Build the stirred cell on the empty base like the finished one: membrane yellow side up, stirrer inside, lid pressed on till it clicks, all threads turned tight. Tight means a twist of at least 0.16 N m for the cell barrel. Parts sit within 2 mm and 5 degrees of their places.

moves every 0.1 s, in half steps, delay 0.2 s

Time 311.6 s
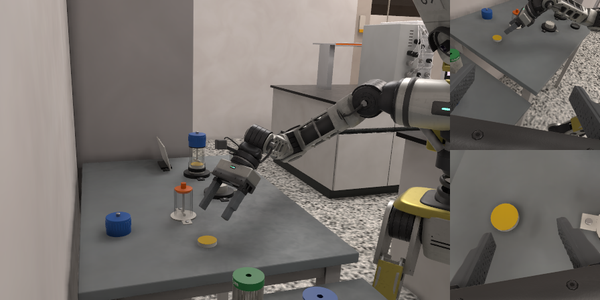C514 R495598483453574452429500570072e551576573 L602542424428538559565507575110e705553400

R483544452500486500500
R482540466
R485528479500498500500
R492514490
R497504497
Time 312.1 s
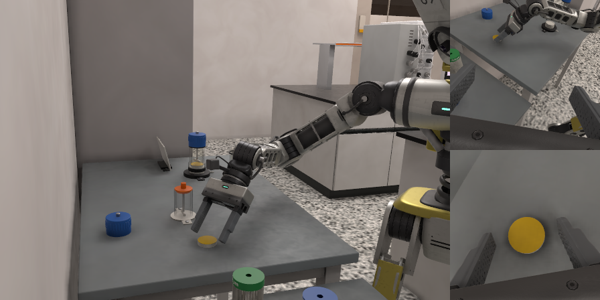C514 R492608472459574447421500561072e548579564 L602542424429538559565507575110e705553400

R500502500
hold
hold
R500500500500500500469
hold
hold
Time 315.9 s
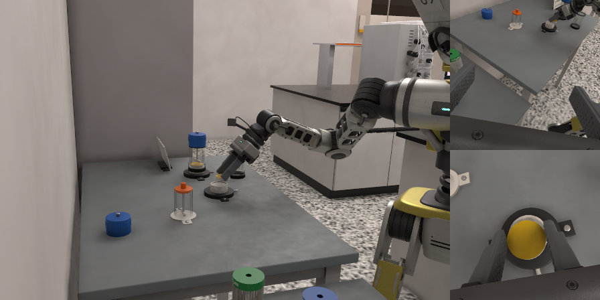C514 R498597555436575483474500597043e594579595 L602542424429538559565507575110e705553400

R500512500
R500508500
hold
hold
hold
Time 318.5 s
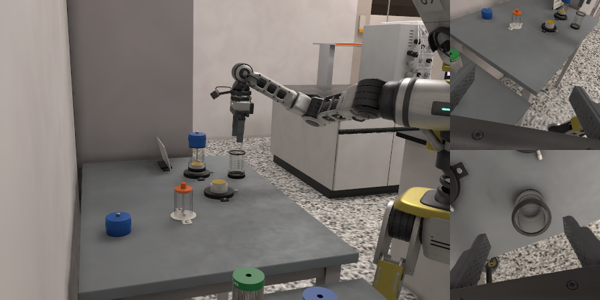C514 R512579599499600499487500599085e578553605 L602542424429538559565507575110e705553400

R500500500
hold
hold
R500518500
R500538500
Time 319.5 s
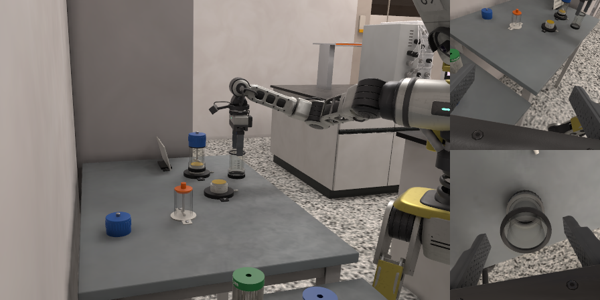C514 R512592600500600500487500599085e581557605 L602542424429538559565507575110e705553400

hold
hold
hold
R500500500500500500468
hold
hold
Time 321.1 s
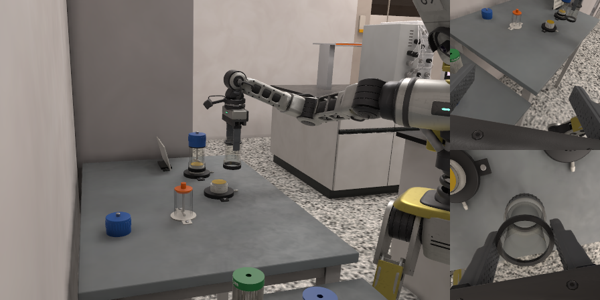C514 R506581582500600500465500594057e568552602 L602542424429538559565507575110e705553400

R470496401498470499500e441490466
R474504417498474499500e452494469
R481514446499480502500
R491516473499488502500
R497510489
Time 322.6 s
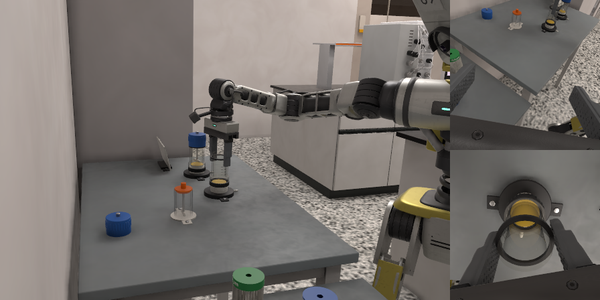C514 R498588555499600500439500579057e556549595 L602542424429538559565507575110e705553400

Re501508498
hold
hold
R502502499500546500500
R502504499498592499500
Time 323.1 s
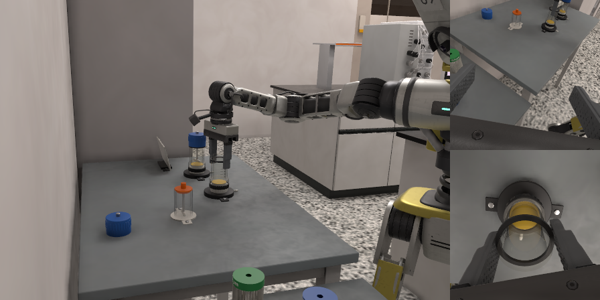C514 R498588556499600500439499580057e556550595 L602542424429538559565507575110e705553400

R502504499498612499500
R502504499498614499500
R502504499498616499500
R502504501498616499500e501506498
R502502501498614499500
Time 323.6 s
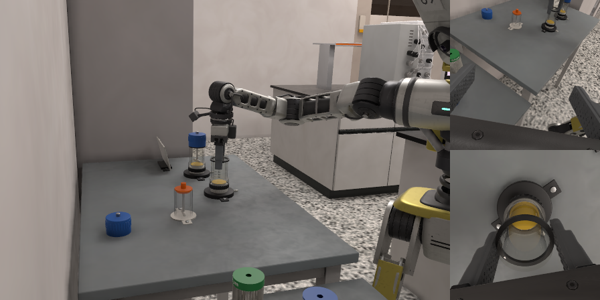C514 R498588556499600501529499596057e556553594 L602542424429538559565507575110e705553400

R502502501498614501500
R502502501498616501500
R502502501498616501500
R502502501498614501500e502510499
R502502501499614502500e503498503
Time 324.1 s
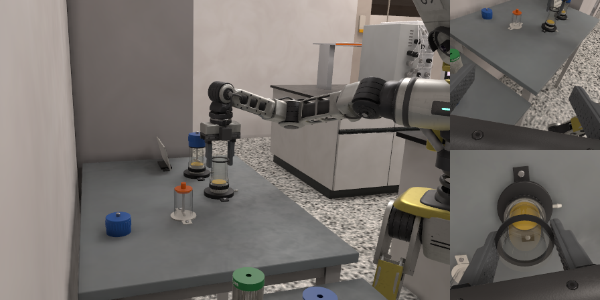C514 R498589555500600500597500522057e555555593 L601542424429538559565507575110e705553400

R502502501499614502500e503494505
R502502501499606502500
R502502501500568500500
hold
hold
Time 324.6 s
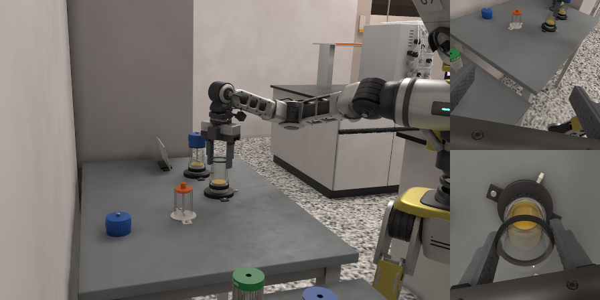C514 R498589555500600500578500437057e556555593 L602542424429538559565507575110e705553400

hold
R504502501500500500512
hold
hold
hold
R498500499500476500500
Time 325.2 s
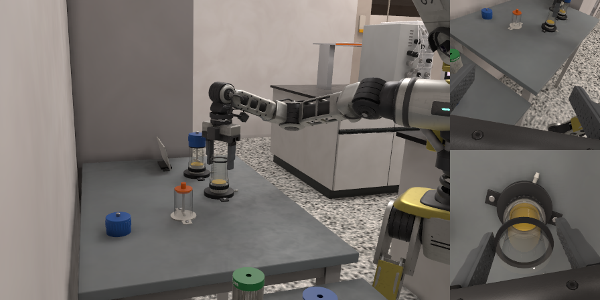C514 R498589556500600500576500436069e556556593 L602542424429538559565507575110e705553400

R498500499502432501500
R500500500502398501500
R500500500500388500500
R500500500501386498500e500484506
R500500500502386499500
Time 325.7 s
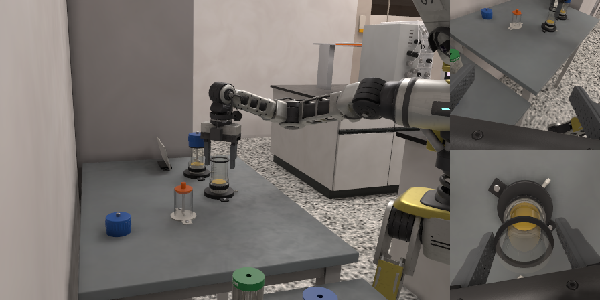C514 R498589555499600500599501483069e556554593 L602542424429538559565507575110e705553400

R500500500500386500500
R500500500500386500500
R500500500500386500500
R500500500500386500500
R500500500500388500500e501486504
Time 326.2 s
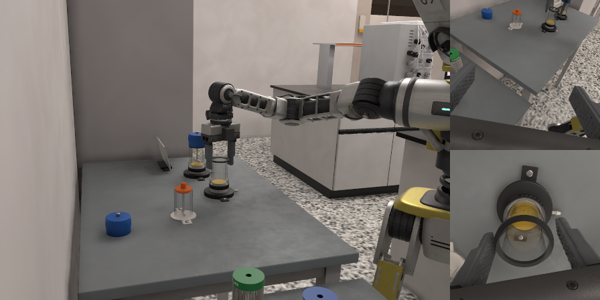C514 R498589556500600500564500577069e556552594 L602542424429538559565507575110e705553400

R500500500500388500500
R500500500502386501500e500502500
R500500500502386501500
R500500500500386500500
R500500500501386498500
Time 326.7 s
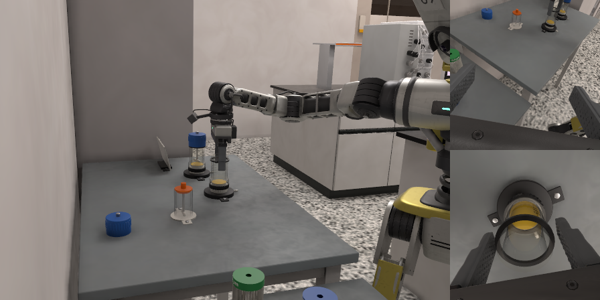C514 R498589555499600500465500594069e556551595 L602542424429538559565507575110e705554400

R500500500501386498500
R500500500500386500500
R500500500500388500500e499510496
R500500500500388500500
R500500500500386500500
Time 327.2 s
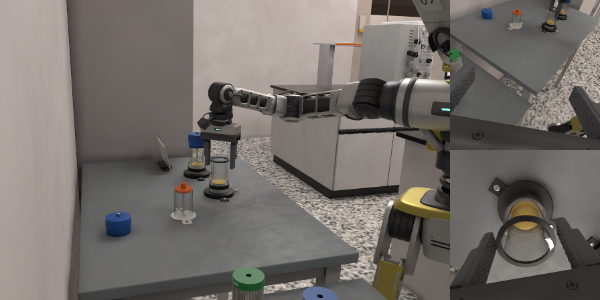C514 R498589556500600500401500517069e556551595 L602542424429538559565507575110e705553400

R500500500502386501500
R500500500502386501500
R500500500500386500500e500500500
R500500500501386498500e501508498
R500500500501388498500
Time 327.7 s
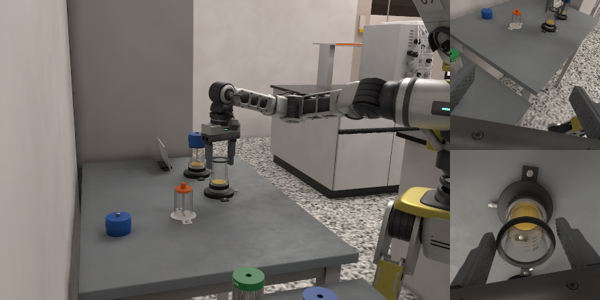C514 R498589555499600500436500423069e556550595 L602542424429538559565507575110e705553400

R500500500500388500500
R500500500500386500500
R502500501502410501500
R500500500502456501500
hold
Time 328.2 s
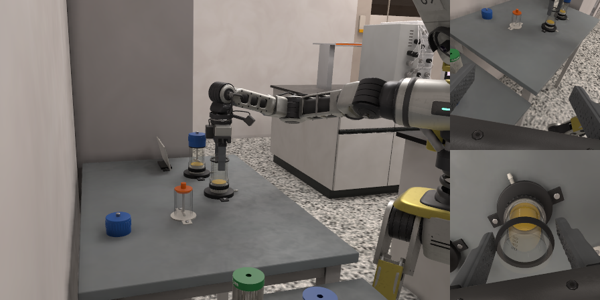C514 R498589555500600500532500405069e556550595 L602542424429538559565507575110e705553400

hold
R500500500500500500500
hold
hold
R500500500500500500484
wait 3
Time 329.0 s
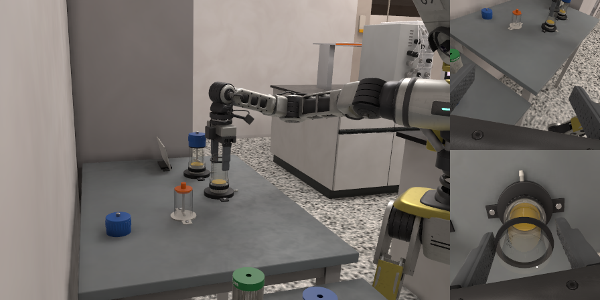C514 R498589556499600500542501409057e556550595 L602542424429538559565507575110e705553400

R501500498498526499500
R501500498498570499495
R501500498498602499500
R501500498498612499500
R500500500498612501500e502504501
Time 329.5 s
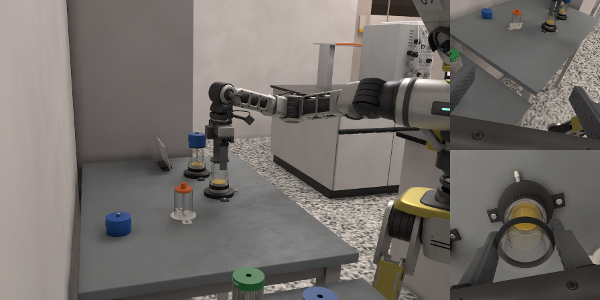C514 R498589556500600501510501401057e556551594 L602542424429538559565507575110e705553400

R500500500498614501500
R500500500498614501500
R500500500498614501500
R500500500498614501500
R502500501499614502500
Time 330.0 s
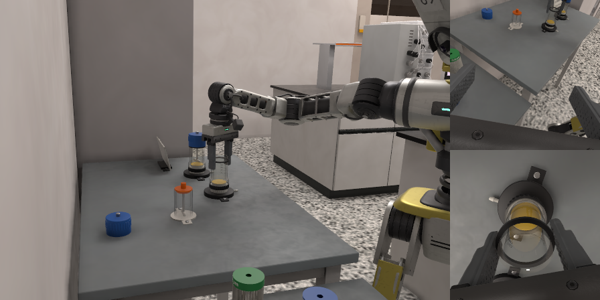C514 R498589555500600501420501441057e555553594 L602542424429538559565507575110e705553400

R501500502499614502500
R501500502499614504500
R501500502501614502500e504508499
R501500502501614502500e503492505
R504500501501614502500
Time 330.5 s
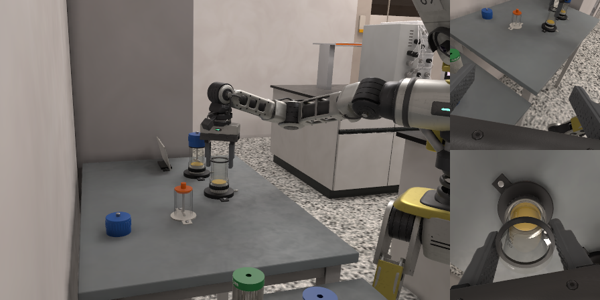C514 R498589555500600499408501540057e555556592 L601542424429538559565507575110e705553400

R504500501502614501500
R504500501500612500500
R504500501500612500500e503494505
R504500501500614500500
R504500501500614500500e501498502
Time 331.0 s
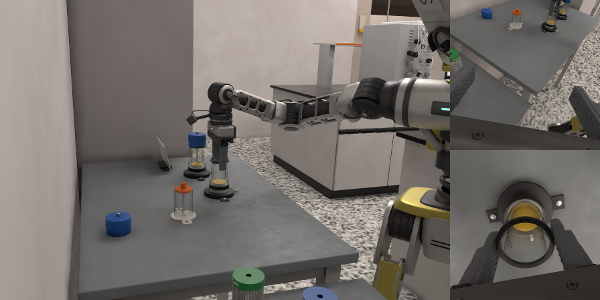C514 R497589555499600500488500599057e556556593 L601542424429538559565507575110e705553400

R504500499500614500500
R504500499500614500500e501496502
R504500499498614499500
R504500499498612499500e502500501
R502500499498612501500
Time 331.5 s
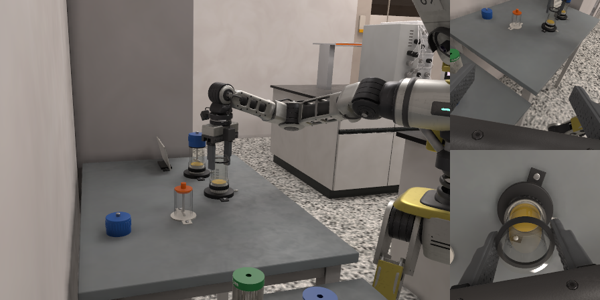C514 R497589556500600500580500560057e556555593 L601542424429538559565507575110e705553400

R502500499499614502500e501496502
R502500499499614502500
R502500499499614502500e501500502
R502500499499588502500
R501500498499544502500
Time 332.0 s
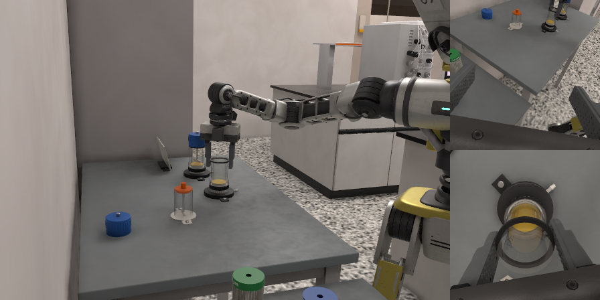C514 R498590556500600500592500461057e556555593 L601542424429538559565507575110e705553400

hold
hold
R501500498500500500512
hold
hold
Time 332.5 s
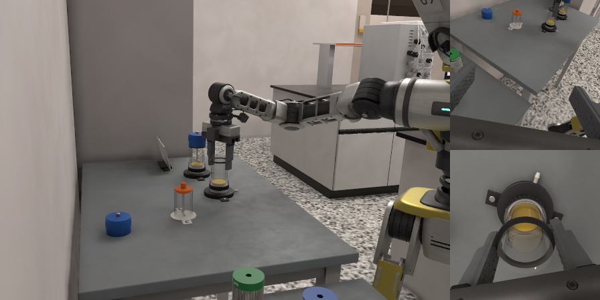C514 R498590556500600500576500435057e556556593 L602542424429538559565507575110e705553400

hold
R500500500502490501500
R500500500502452501500
R500500500500412500500
R500500500500392500500
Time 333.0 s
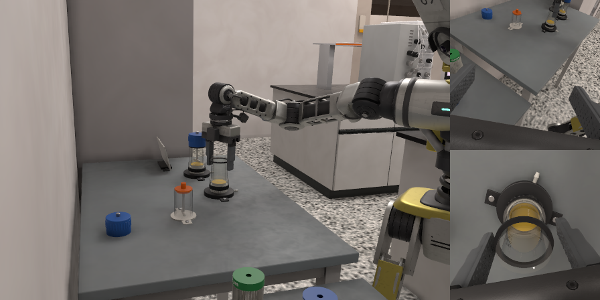C514 R498590555500600500580500440069e556555593 L602542424429538559565507575110e705554400

R500500500500386500500
R500500500500386500500
R500500500500386500500e501488504
R500500500502386501500
R500500500502386501500
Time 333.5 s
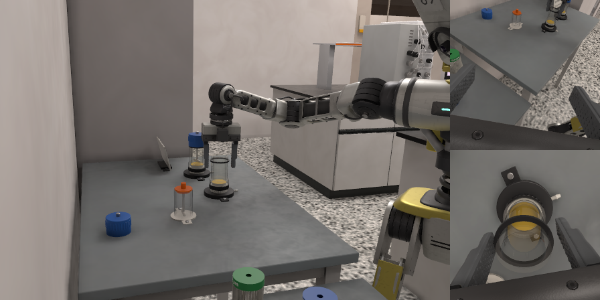C514 R498590555500600500594500535069e556553594 L602542424429538559565507575110e705553400

R500500500500386500500
R500500500501386498500
R500500500501388498500e499486504
R500500500500388500500
R499500502500386500500e504506501
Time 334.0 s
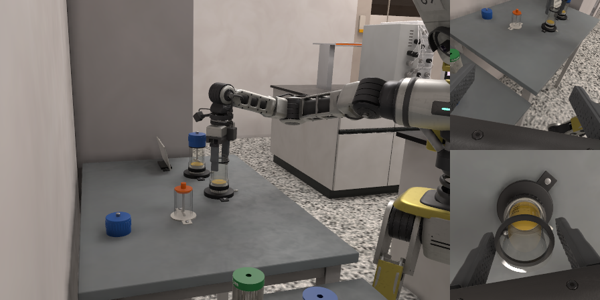C514 R498590555500600500516500599069e556550595 L602542424429538559565507575110e705553400

R500500500500386500500
R500500500502386501500
R500500500502386501500
R500500500500386500500
R500500500500386500500
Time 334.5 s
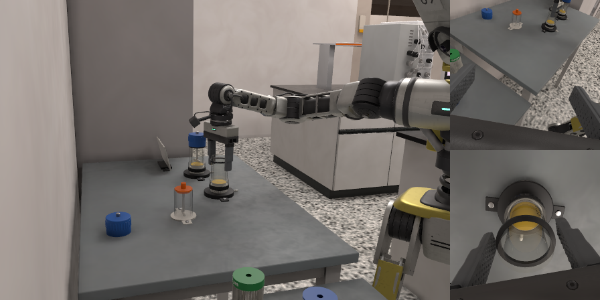C514 R498590555500600500423499564069e556550595 L602542424429538559565507575110e705553400

R500500500500386500500e501508498
R500500500501386498500
R500500500502388499500
R500500500502388501500
R500500500500386500500
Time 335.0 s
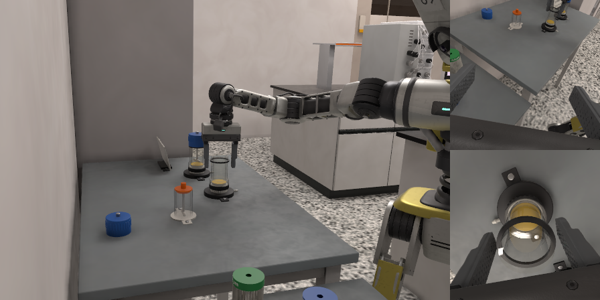C514 R498590555500600500406500465069e556551595 L602542424429538559565507575110e705553400

R500500500501386498500e501508498
R500500500501386498500
R500500500500386500500
R500500500500386500500
R500500500500394500500
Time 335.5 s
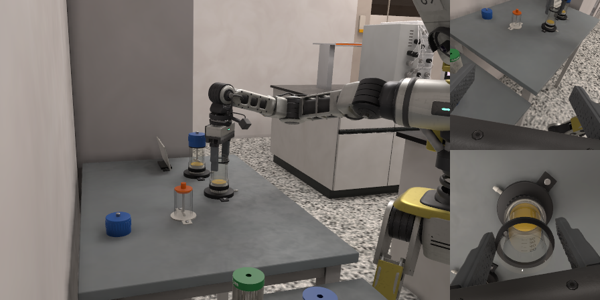C514 R498590555500600500483500401069e556551595 L602542424429538559565507575110e705553400

R500500500500434500500
R500500500502476501500
hold
R500500500500500500500
hold
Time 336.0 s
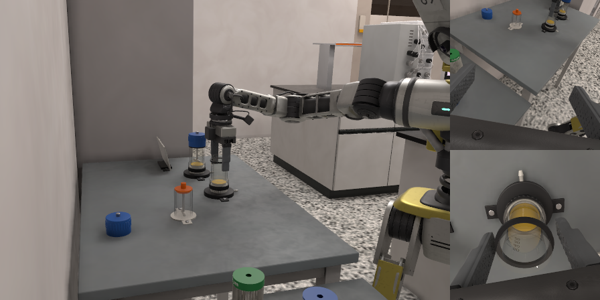C514 R498589555500600500543500410069e556550595 L602542424429538559565507575110e705553400

R500500500500500500484
hold
hold
hold
R501500498500508500495
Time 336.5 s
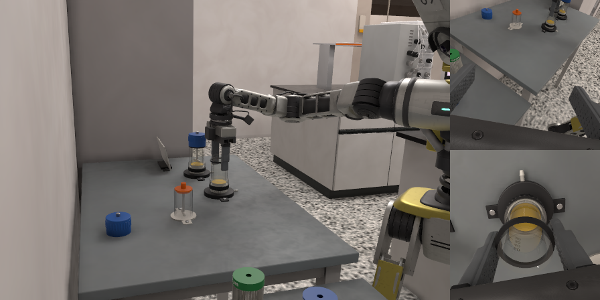C514 R498590556500600500542500409058e556550595 L602542424429538559565507575110e705553400

R501500498500546500500
R501500498498588499500
R501500498498610499500
R500500500498614501500
R500500500498614501500e502502501
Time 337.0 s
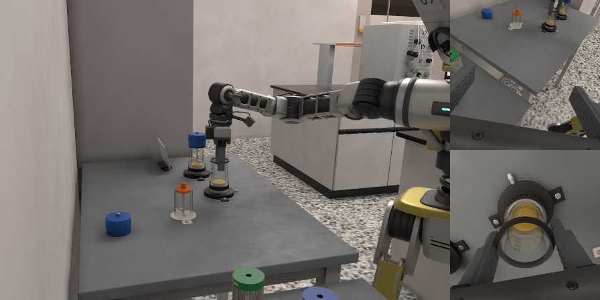C514 R498590556500600500491500400057e556551594 L602542424429538559565507575110e705553400

R500500500498614501500
R500500500498614501500
R500500500498614501500
R502500501498614501500
R502500501499614502500
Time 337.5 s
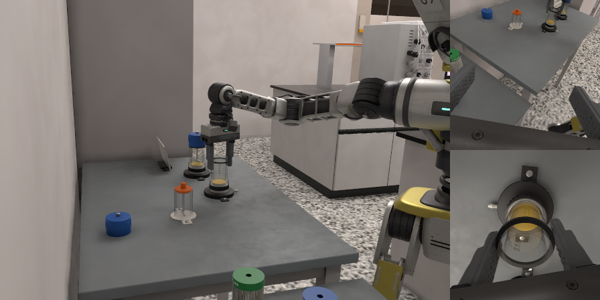C514 R498590555501600500409501458057e556553594 L602542424429538559565507575110e705553400

R502500501499614502500
R502500501499614502500
R501500502501614502500e505502503
R501500502501614502500e505494505
R504500501501612502500
